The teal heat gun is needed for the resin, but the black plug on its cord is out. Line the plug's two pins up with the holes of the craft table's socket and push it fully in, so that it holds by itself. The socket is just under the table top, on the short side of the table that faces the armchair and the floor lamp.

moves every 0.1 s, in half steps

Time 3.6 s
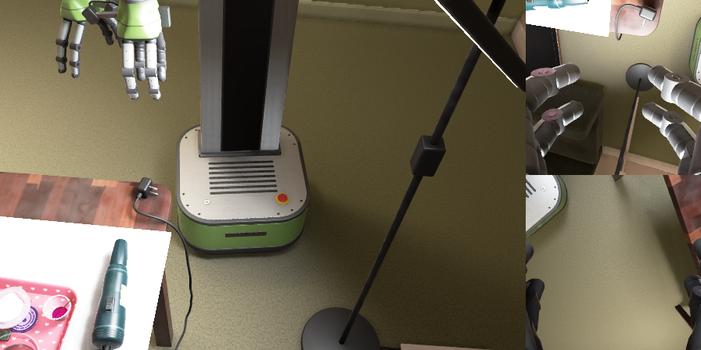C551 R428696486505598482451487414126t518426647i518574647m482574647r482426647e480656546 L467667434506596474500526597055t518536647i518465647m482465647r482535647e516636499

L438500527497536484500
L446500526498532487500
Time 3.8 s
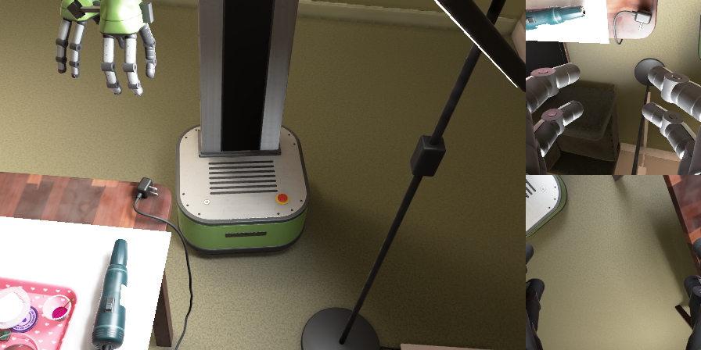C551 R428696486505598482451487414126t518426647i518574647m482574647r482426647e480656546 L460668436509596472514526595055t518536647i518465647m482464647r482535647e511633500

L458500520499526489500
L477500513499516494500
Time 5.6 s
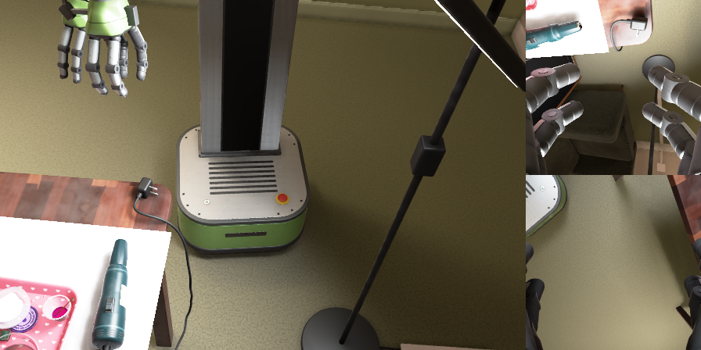C551 R428700486506598482451487414126t518426647i518574647m482574647r482426647e481660546 L454671439510595471527526593055t518536647i518465647m482464647r482535647e507634502

R501546502e499550498 L501546502e500548500
R501554502e500554500 L502556504e500552500
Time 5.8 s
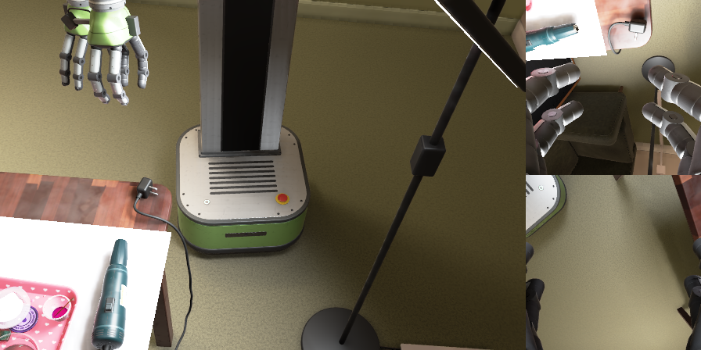C551 R428706486505598482451487414126t518426647i518574647m482574647r482426647e481665546 L454678439510595471527526593055t518536647i518465647m482464647r482535647e507639502

R503560501e500554500 L502558504e501554502
R503556501e500552500 L504556503e501552502
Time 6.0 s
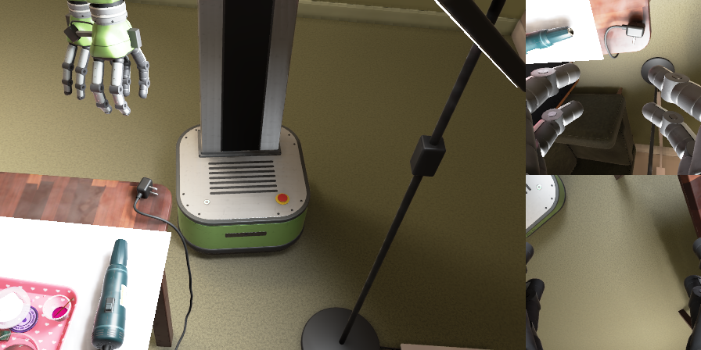C551 R428713486506598482451487414126t518426647i518574647m482574647r482426647e481671546 L454684439510595471527526593055t518536647i518465647m482464647r482535647e507645502

R501548502e500548500 L503546501e500546500
R502544504e500546500 L503544501e500544500
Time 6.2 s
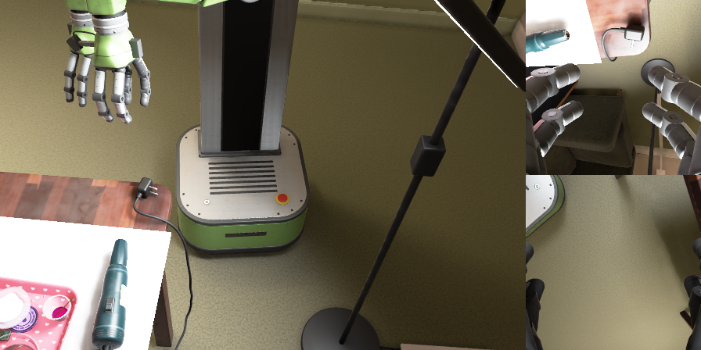C551 R428716486505598482451487414126t518426647i518574647m482574647r482426647e481676546 L454688439510595471527526593055t518536647i518465647m482464647r482535647e507650502

R502544504e500546500 L501544502e500544500
R503544501e499546498 L502544504e500546500
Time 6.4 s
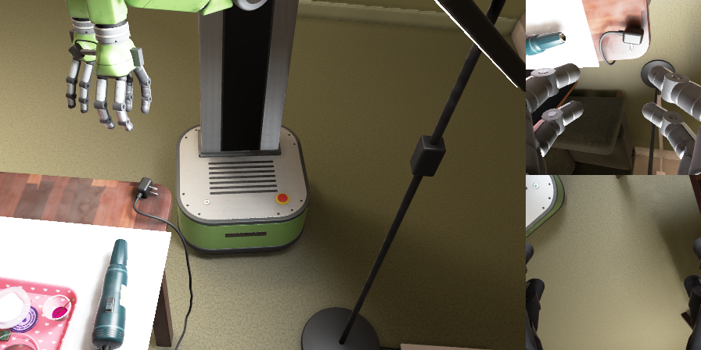C551 R428722486505598482451487414126t518426647i518574647m482574647r482426647e481680547 L454694439510595471527526593055t518536647i518465647m482464647r482535647e507655502

R503544501e499546498 L502544504e500546500
R501542502e499546498 L501540502e500544500
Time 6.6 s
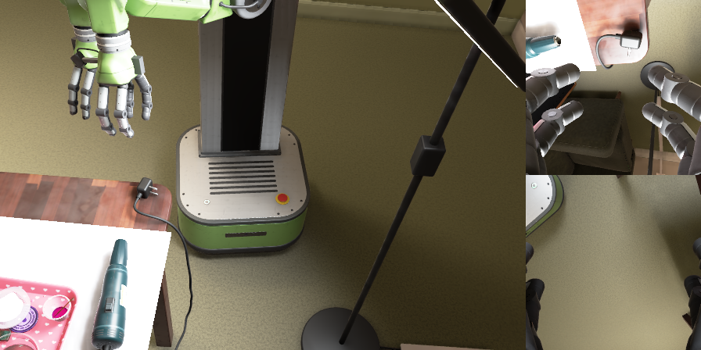C551 R428727486506598482451487414126t518426647i518574647m482574647r482426647e481685547 L454699439510595471527526593055t518536647i518465647m482464647r482535647e507660502

R501544502e499546498 L503544501e500546500
R501546502e499548498 L504546503e500546500
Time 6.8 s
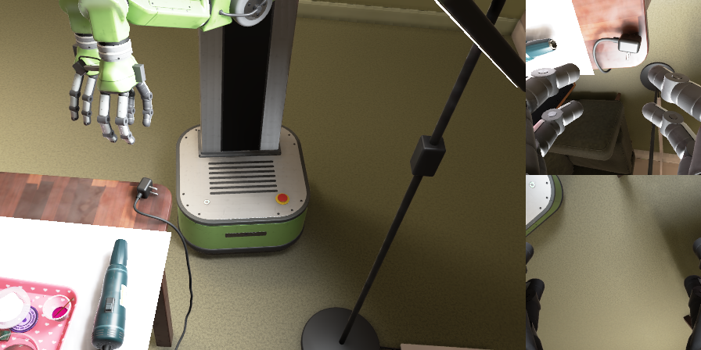C551 R428732486506598482451487414126t518426647i518574647m482574647r482426647e481690546 L454704439510595471527526593055t518536647i518465647m482464647r482535647e507664502

R503544501e500546500 L504546503e500544500
R501540502e500544500 L501540502e500542500
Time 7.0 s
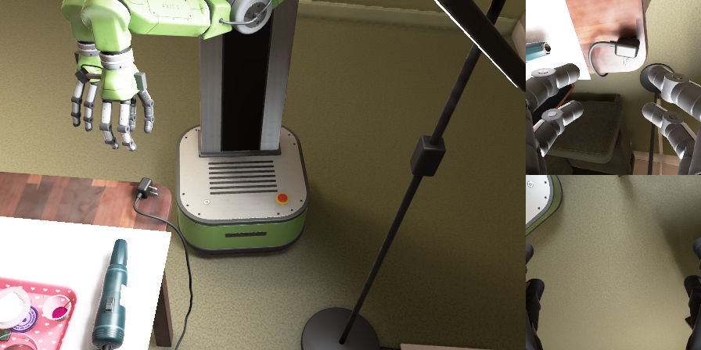C551 R428736486505598482451487414126t518426647i518574647m482574647r482426647e481695546 L454708439510595471527526593055t518536647i518465647m482464647r482535647e508669502

R501542502e500544500 L501542502e498544501
R501542502e499546498 L501542502e498544501
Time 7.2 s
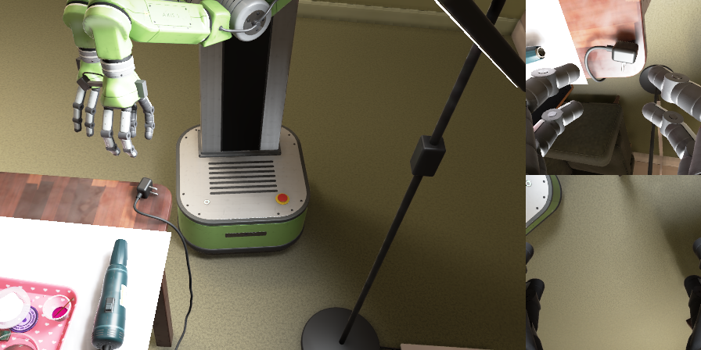C551 R428741486505598482451487414126t518426647i518574647m482574647r482426647e481699546 L454713439510595471527526593055t518536647i518465647m482464647r482535647e507674502

R503542501e500546500 L501542502e500544500
R503544501e500546500 L501542502e500544500
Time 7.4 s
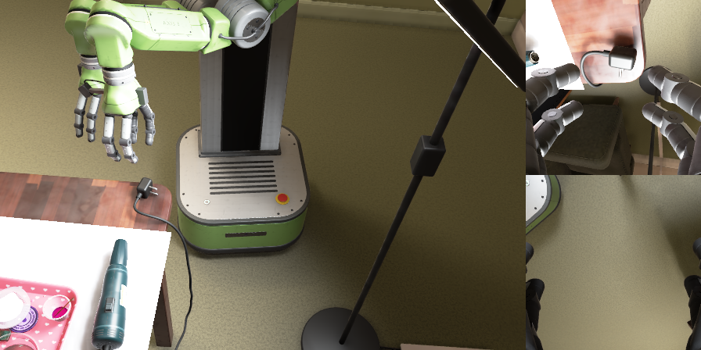C551 R428745486505598482451487414126t518426647i518574647m482574647r482426647e481704546 L454717439510595471527526593055t518536647i518465647m482464647r482535647e507678502

R502542504e500546500 L502540504e500544500
R501534502e499542498 L504534503e499542498
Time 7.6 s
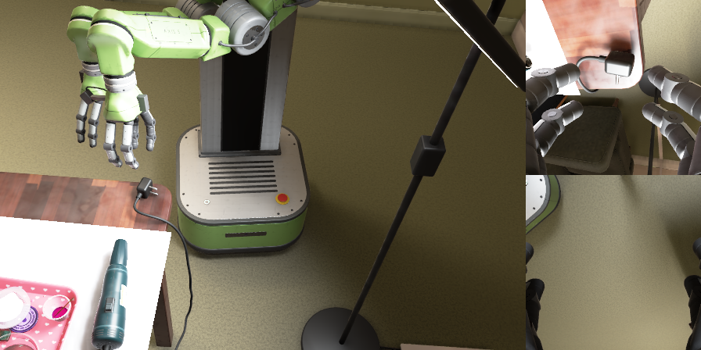C551 R428750486505598482451487414126t518426647i518574647m482574647r482426647e481709546 L454722439510595471527526593055t518536647i518465647m482464647r482535647e507683502

R501524502e496534497 L503524501e497532499
R501514502 L501512502
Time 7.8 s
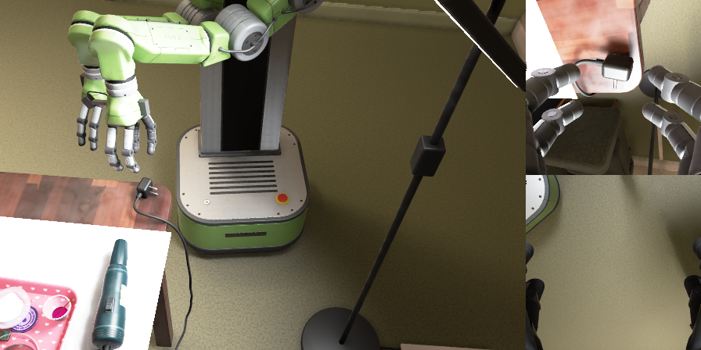C551 R428752486505598482451487414126t518426647i518574647m482574647r482426647e480712546 L454724439510595471527526593055t518536647i518465647m482464647r482535647e507687501

L501502502
hold
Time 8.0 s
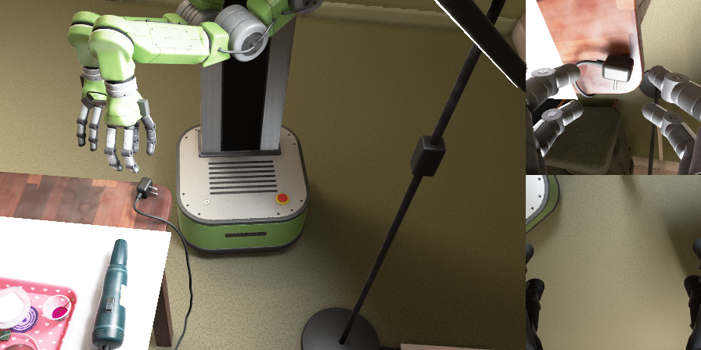C551 R428752486505598482451487414126t518426647i518574647m482574647r482426647e480713546 L454724439510595471527526593055t518536647i518465647m482464647r482535647e507687501

hold
hold
L500516500500502500500
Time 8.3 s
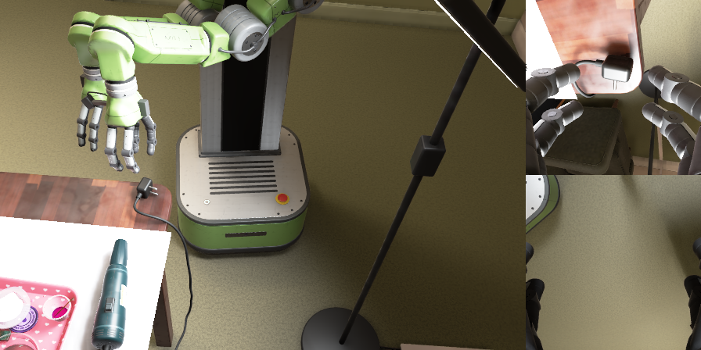C551 R428752486506598482451487414126t518426647i518574647m482574647r482426647e480713546 L454724439510595471527526593055t518536647i518465647m482464647r482535647e507687501

L499534498500504500500
L498552496498508501500
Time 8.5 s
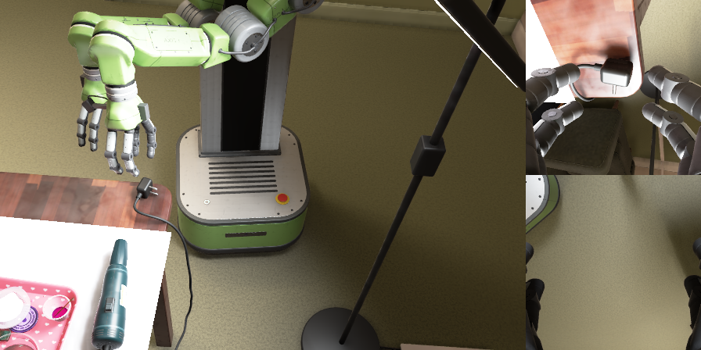C551 R428752486506598482451487414126t518426647i518574647m482574647r482426647e480713546 L454728439510595471528525592055t518536647i518464647m482464647r482535647e507688502

L499562494499508503500
L501558493499506503500
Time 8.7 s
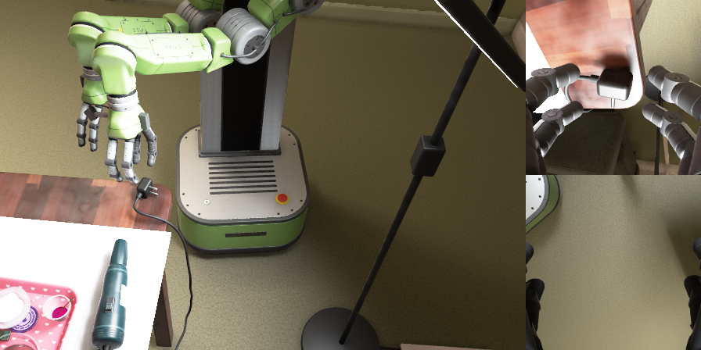C551 R428752486506598482451487414126t518426647i518574647m482574647r482426647e480713546 L453734438508595470531526592055t518536647i518464647m482464647r482535647e509690502

L501542493
L502530495
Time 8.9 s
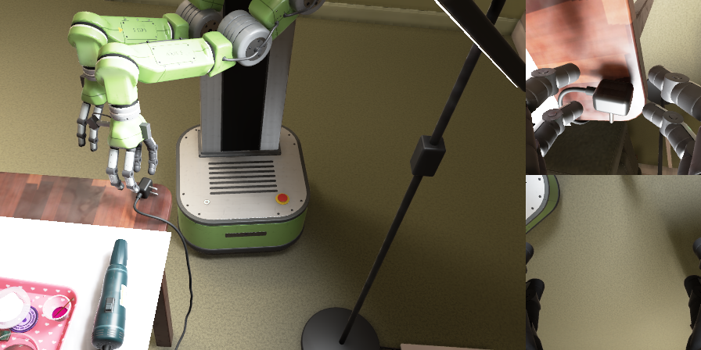C551 R428752486505598482451487414126t518426647i518574647m482574647r482426647e480713546 L453739437508595470532526591055t518536647i518464647m482464647r482535647e509691502

L503520496
L504512498
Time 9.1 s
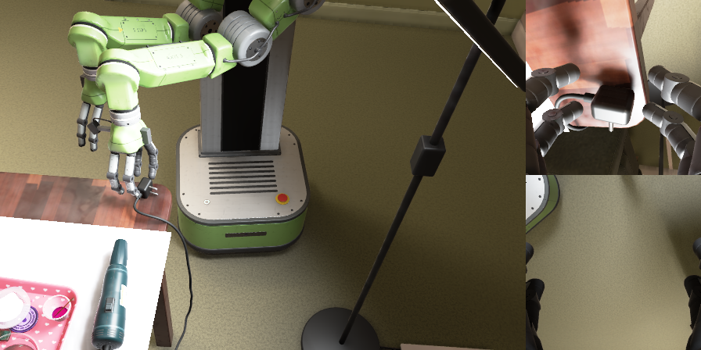C551 R428752486506598482451487414126t518426647i518574647m482574647r482426647e480713546 L453741436508595470532526591055t518536647i518464647m482464647r482535647e510691502

hold
hold
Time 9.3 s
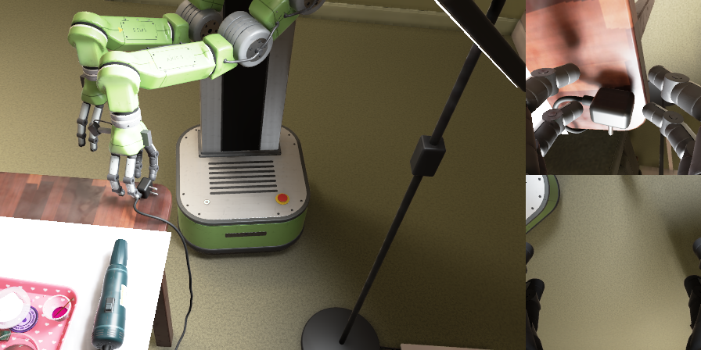C551 R428752486506598482451487414126t518426647i518574647m482574647r482426647e480713546 L453742436508595470532526591055t518536647i518464647m482464647r482535647e510691502

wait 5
Lm500512501r500488501
Lm500518497r500482497
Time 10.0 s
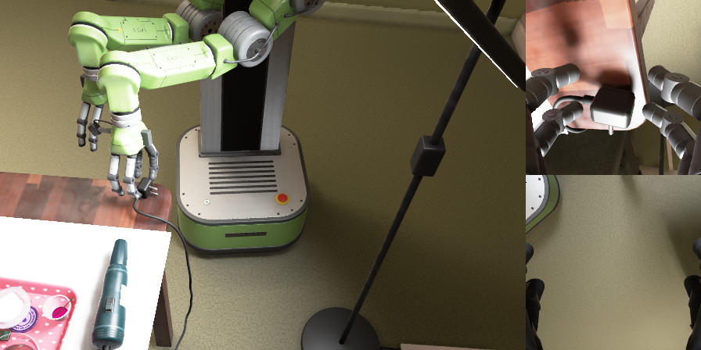C551 R428752486506598482451487414126t518426647i518574647m482574647r482426647e480713546 L453742436507595470532526591055t518536647i518464647m482466647r482534647e510691502

L500498500m500519496r500481496
Lm500519494r500481494
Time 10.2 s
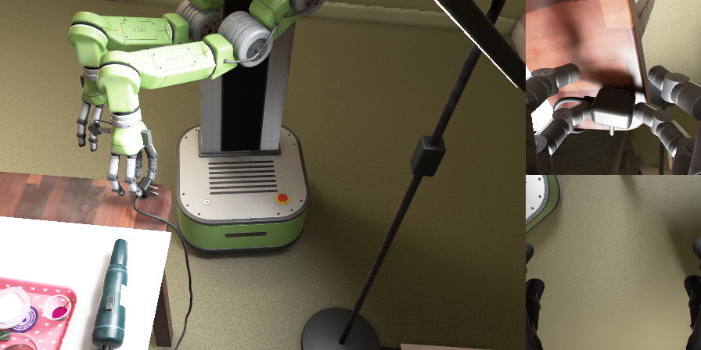C551 R428752486506598482451487414126t518426647i518574647m482574647r482426647e480713546 L453742436507595470532526591055t518536647i518464647m482475646r482526646e510691502

Lm500518494r500481494
Lm500518494
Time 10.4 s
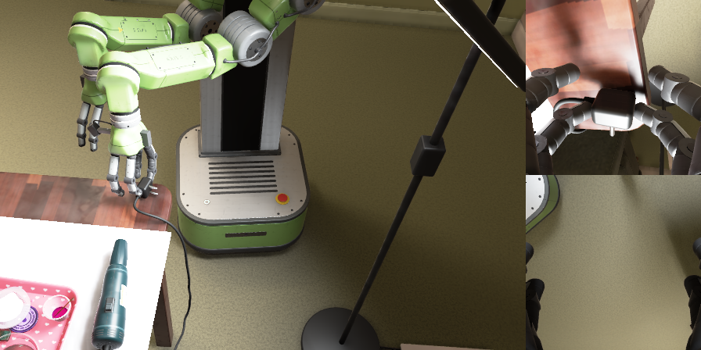C551 R428752486506598482451487414126t518426647i518574647m482574647r482426647e480713546 L453742436507595470532526591055t518536647i518464647m482475646r482525646e510691502

Lm500518494r500482494
hold
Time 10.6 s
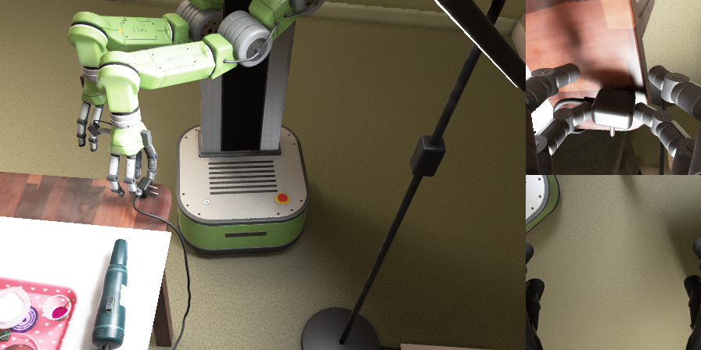C551 R428752486506598482451487414126t518426647i518574647m482574647r482426647e480713546 L453742436507595470532526591055t518536647i518464647m482475646r482525646e510691502

hold
L505484502
L510468502
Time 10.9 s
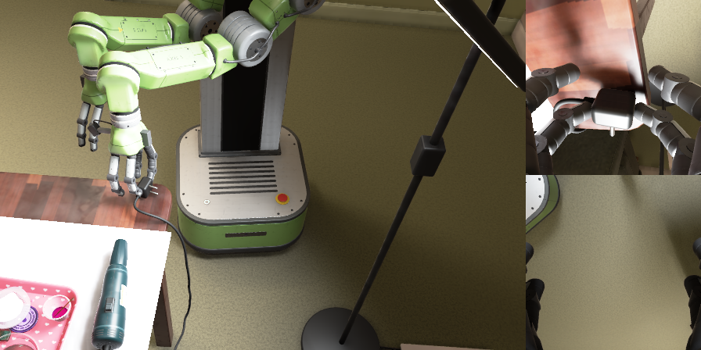C551 R428752486506598482451487414126t518426647i518574647m482574647r482426647e480713546 L454741436508595470532526591055t518536647i518464647m482475646r482525646e510691502

L512460501
L512464503
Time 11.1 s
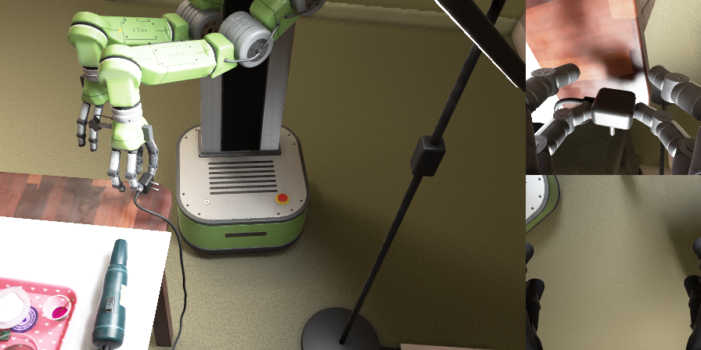C551 R428752486506598482451487414126t518426647i518574647m482574647r482426647e480713546 L454738436507595470532527591055t518536647i518464647m482475646r482525646e510691502

L508476503
hold
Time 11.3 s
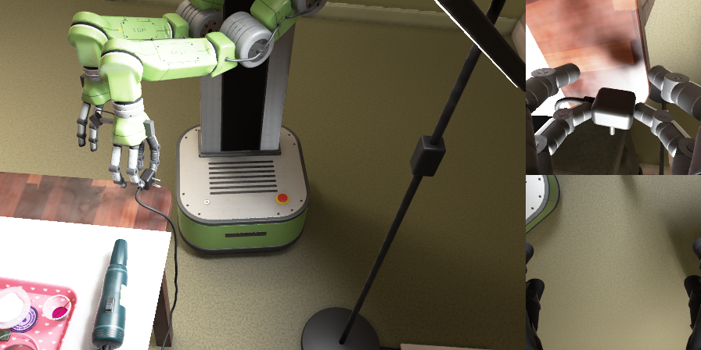C551 R428752486506598482451487414126t518426647i518574647m482574647r482426647e480713546 L455734436507595470532526591055t518536647i518464647m482475646r482525646e510691502

hold
hold
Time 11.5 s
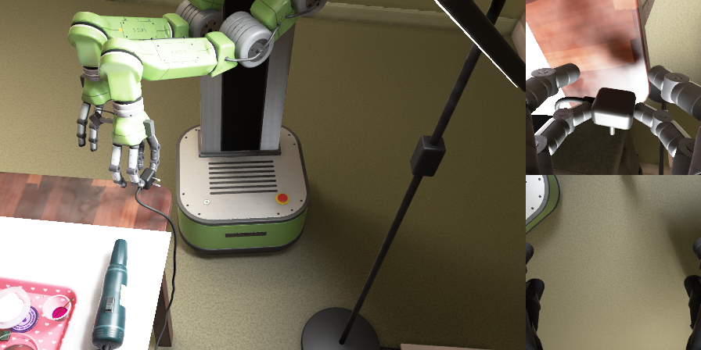C551 R428752486506598482451487414126t518426647i518574647m482574647r482426647e480713546 L455734436507595470532526591055t518536647i518464647m482475646r482525646e510691501

hold
hold
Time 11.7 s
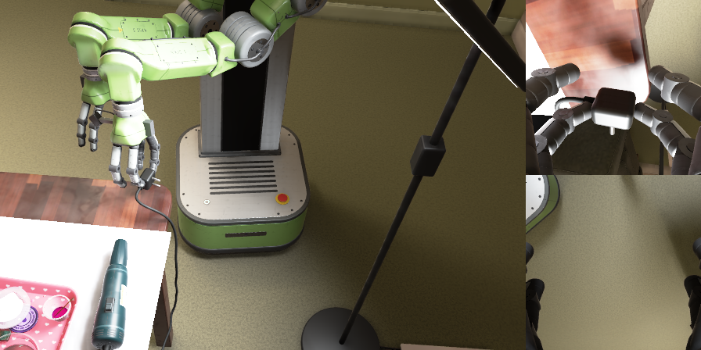C551 R428753486506598482451487414126t518426647i518574647m482574647r482426647e480713546 L455734436507595470532526591055t518536647i518464647m482475646r482525646e510691501

hold
hold
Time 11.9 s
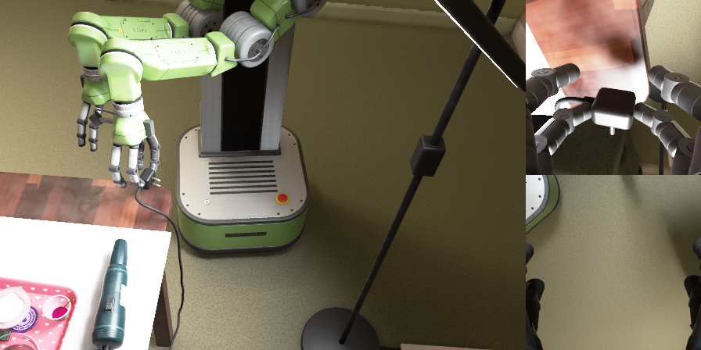C551 R428752486505598482451487414126t518426647i518574647m482574647r482426647e480713546 L455734436507595470532526591055t518536647i518464647m482475646r482525646e510691501

hold
hold
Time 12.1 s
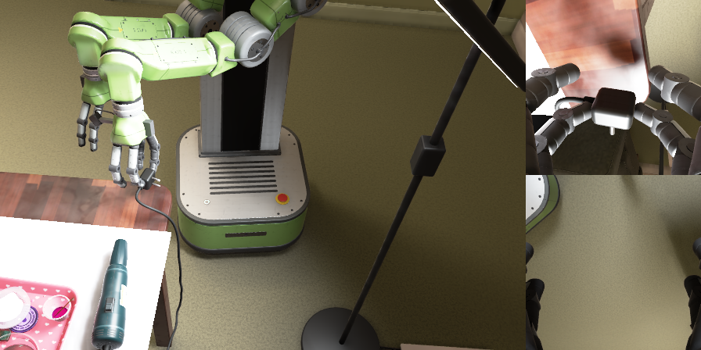C551 R428752486506598482451487414126t518426647i518574647m482574647r482426647e480713546 L455734436507595470532526591055t518536647i518464647m482475646r482525646e510691501

hold
hold
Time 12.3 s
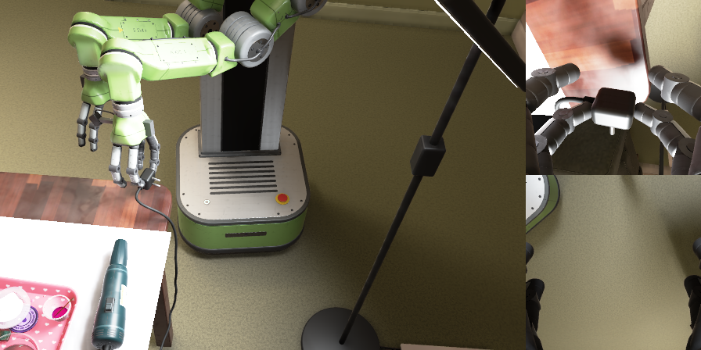C551 R428752486506598482451487414126t518426647i518574647m482574647r482426647e480713546 L455734436507595470532526591055t518536647i518464647m482475646r482525646e510691501

hold
hold
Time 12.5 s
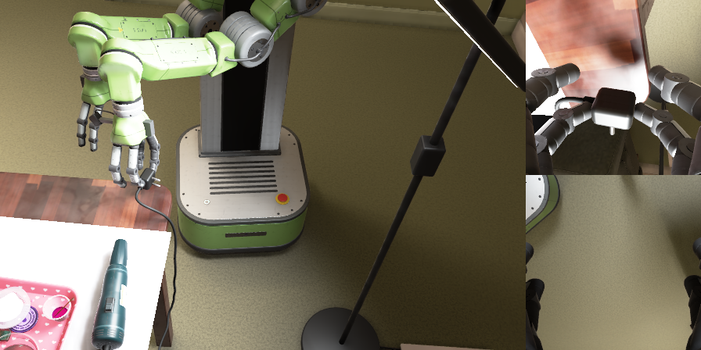C551 R428752486506598482451487414126t518426647i518574647m482574647r482426647e480713546 L455734436507595470532526591055t518536647i518464647m482475646r482525646e510691501

hold
hold
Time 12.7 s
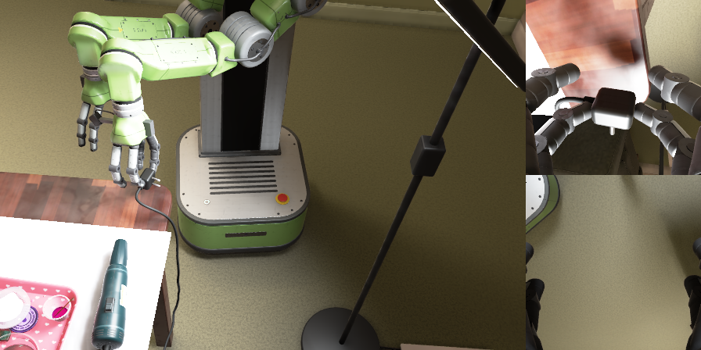C551 R428752486506598482451487414126t518426647i518574647m482574647r482426647e480713546 L455734436507595470532526591055t518536647i518464647m482475646r482525646e510691501

hold
hold
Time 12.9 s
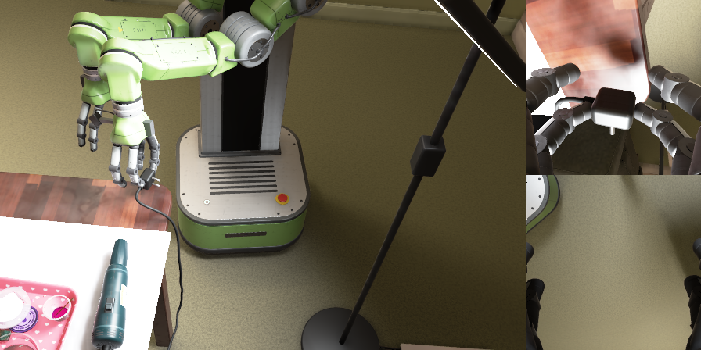C551 R428752486506598482451487414126t518426647i518574647m482574647r482426647e480713546 L455734436507595470532526591055t518536647i518464647m482475646r482525646e510691501

hold
hold
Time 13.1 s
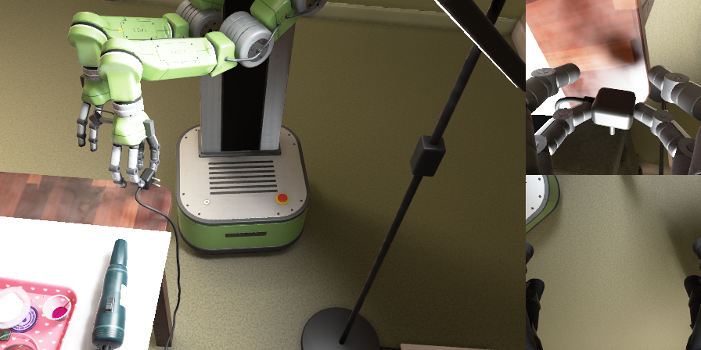C551 R428752486506598482451487414126t518426647i518574647m482574647r482426647e480713546 L455734436507595470532526591055t518536647i518464647m482475646r482525646e510691501

hold
hold
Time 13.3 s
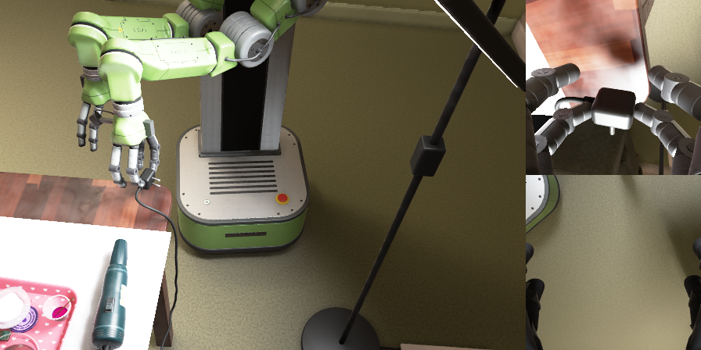C551 R428752486506598482451487414126t518426647i518574647m482574647r482426647e480713546 L455734436507595470532526591055t518536647i518464647m482475646r482525646e510691501

hold
L513492500494508496500
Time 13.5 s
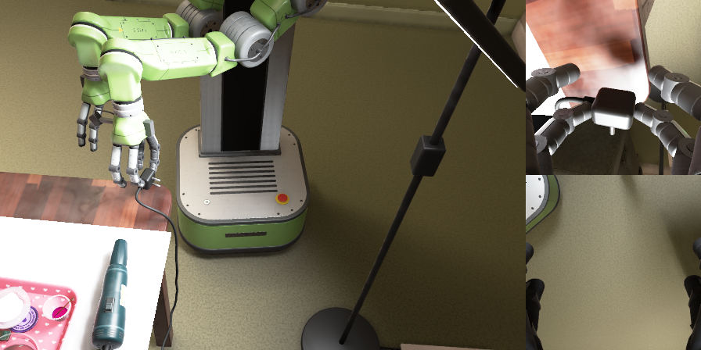C551 R428752486506598482451487414126t518426647i518574647m482574647r482426647e480713546 L455734436507595470532526591055t518536647i518464647m482475646r482525646e510691501

L528488498487518491500
L544486495479530484500
